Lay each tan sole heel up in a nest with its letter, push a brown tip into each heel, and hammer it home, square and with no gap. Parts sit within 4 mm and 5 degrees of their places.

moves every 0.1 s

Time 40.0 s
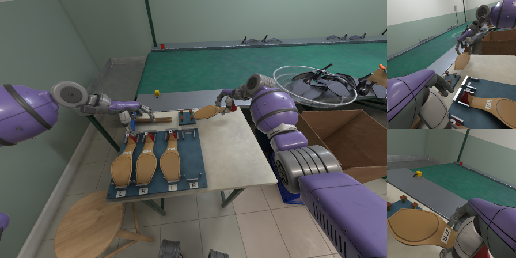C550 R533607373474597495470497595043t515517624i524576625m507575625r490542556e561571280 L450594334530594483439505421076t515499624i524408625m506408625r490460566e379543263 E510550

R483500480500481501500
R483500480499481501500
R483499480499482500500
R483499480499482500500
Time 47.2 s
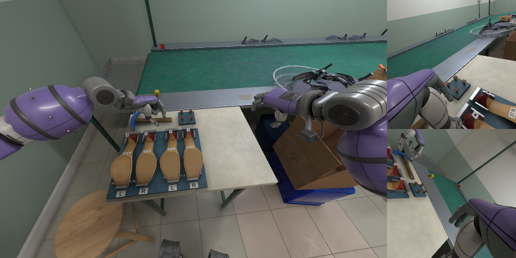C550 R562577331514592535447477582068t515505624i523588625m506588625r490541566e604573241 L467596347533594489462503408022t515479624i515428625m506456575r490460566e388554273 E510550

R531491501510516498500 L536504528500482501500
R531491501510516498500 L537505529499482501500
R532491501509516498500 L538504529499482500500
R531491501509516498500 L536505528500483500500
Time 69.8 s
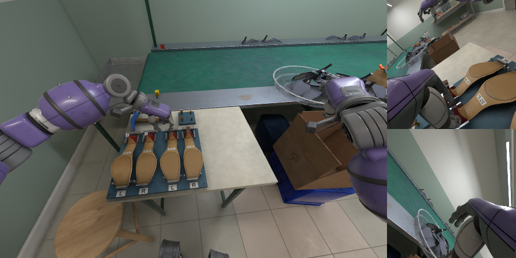C550 R604564333553571547508442581068t515505624i523588625m506588625r490541566e601581230 L469603338505600498401505490016t515475624i516432625m506456574r490459566e396557283 E510550

L499506501500500501500
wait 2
L499495502499498501500t500503500i499496500
L499485504499496501500i498495500
L503483508499491499500i499496500
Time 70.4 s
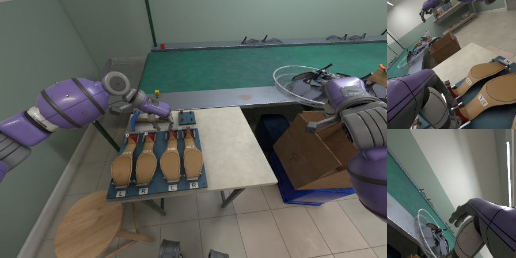C550 R605564333553571546508442581068t515505624i523588625m506588625r490541566e601581229 L469600338505600497401504488020t515477624i515429625m506456575r490459566e396555283 E510550

L505489510498485498500i500499500
L505495512497483497500
L505498513497482497500
L505501513497482497500e500498501
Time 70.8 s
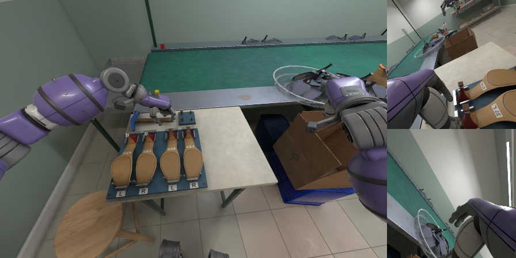C550 R604564333553571546508442581068t515505624i523588625m506588625r490541566e601581230 L472597343509599495407507464021t515478624i515428625m506456575r490459566e396555283 E510550

L506501512497483497500
L505500512497483497500
L506501512497482497500
L506501512498482497500
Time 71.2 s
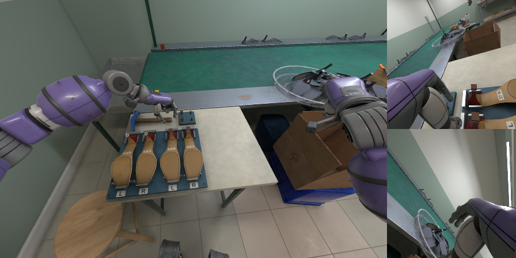C550 R605564333553571546508442581068t515505624i523588625m506588625r490541566e601581230 L474597348515599493420508441021t515478624i515428625m506456575r490459566e397555284 E510550

L505501512498482497500
L505501512497483497500
L506501512497482497500
L505501512498482497500
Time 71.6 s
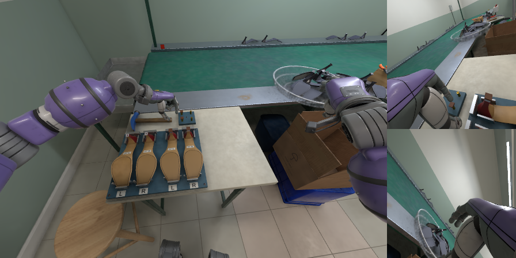C550 R605564333553571546508442581068t515505624i523588625m506588625r490541566e601581230 L477597354521597494439509422021t515478624i515428625m506456575r490459566e399557285 E510550

L505501512498483497500
L505501512497483497500
L505501512497482498500
L506501512497482498500
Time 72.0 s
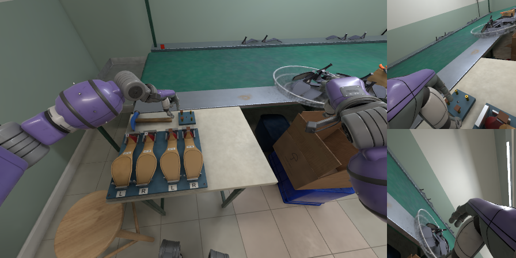C550 R605564333553571546508442581068t515505624i523588625m506588625r490541566e601581230 L479598359527596496461507408021t515478624i515428625m506456575r490459566e402559287 E510550

L506501512497482497500
L505502511497482497500
L505503512497482497500e512505507
L506505512498483497500
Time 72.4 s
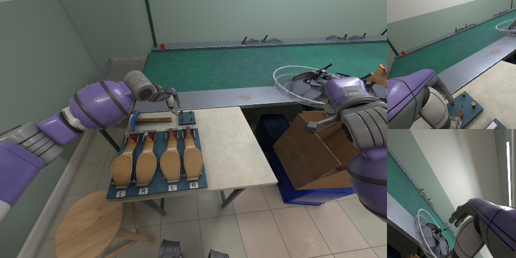C550 R604564333553571546508442581068t515505624i523588625m506588625r490541566e601581230 L482598364532595499487504401021t515478624i515428625m506456575r490459566e407562289 E510550

L506508511498483498500
L505517509497485498500
L503524507498489498500
L502525504
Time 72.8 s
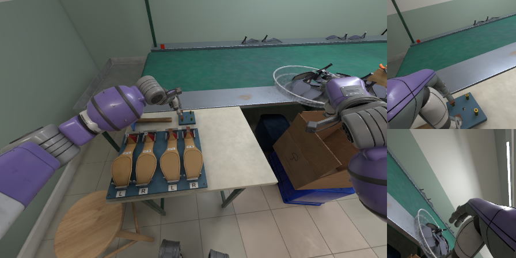C550 R604564333553571546508442581068t515505624i523588625m506588625r490541566e601581230 L484605368535594503509500400021t515478624i515428625m506456575r490459566e414567291 E510550

L501522501500498500500
L500513500
hold
hold
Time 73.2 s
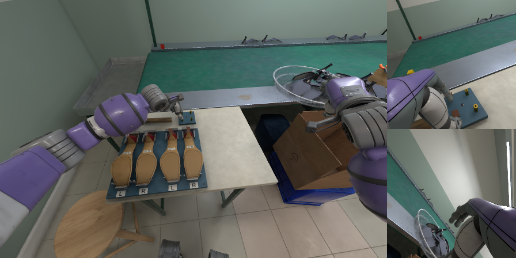C550 R604564333553571546508442581068t515505624i523588625m506588625r490541566e601581230 L484611369535594504511500401021t515478624i515428625m506456575r490459566e415569290 E510550

hold
L500506501t500495500i500505500
L499511501500501500500
L500512501t500495500i500505500
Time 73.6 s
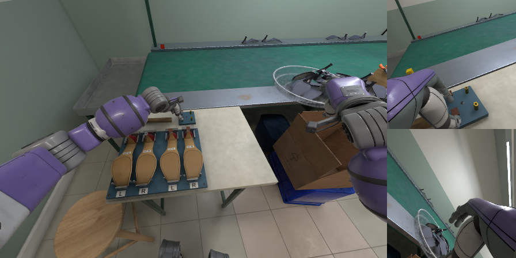C550 R604564333553571546508442581068t515505624i523588625m506588625r490541566e601581230 L484614369535594503510500400015t515474624i515431626m506456574r490459566e415570289 E510550

L500510500t500496500i500506500
L500508500t500496500i500506500
L500505500t500496500i500506500
L500503500t500496500i500506500
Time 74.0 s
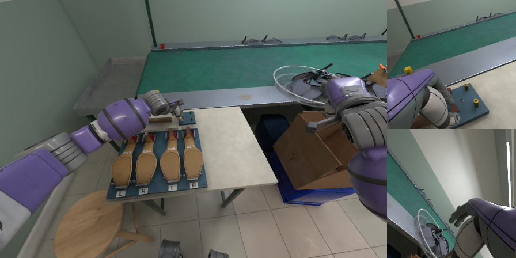C550 R605564333553571546508442581068t515505624i523588625m506588625r490541566e601581230 L484617369535594503510500400007t515469624i515438626m506456575r490459566e416571289 E510550

Lt500496500i501506500
Lt500496500i501506500
Lt500497499i501504499m500500499
Lt500496498i500505498m500500497r500500498
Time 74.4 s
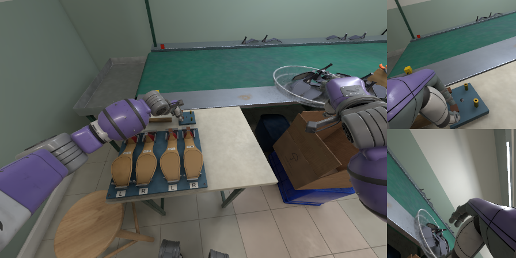C550 R605564333553571546508442581068t515505624i523588625m506588625r490541566e601581230 L484617369535594503510500400005t515469625i516441626m506456574r490459566e416571289 E510550

Lr500500497
Lm501500497
Li501503499m501500497r500500497
L500498500
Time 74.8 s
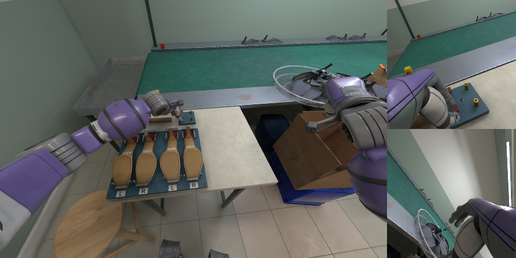C550 R604564333553571546508442581068t515505624i523588625m506588625r490541566e601581230 L484617369535594503510500400005t515468624i516441626m507456570r490459562e416571289 E510550

L500488500e497493503
L500477500e494489504
L497471498501504501500e490486503
L493469496501508501500t501496500m500500499
